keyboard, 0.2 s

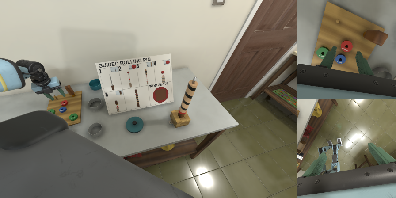R 428 167 -1, 0 100 0, 91 0 -42, 110. L -544 488 462, -7 99 11, 87 1 49, 51. Base. Head 25 48. Camera 572, 0 74 67, 100 0 0

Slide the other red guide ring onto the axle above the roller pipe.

L> f1
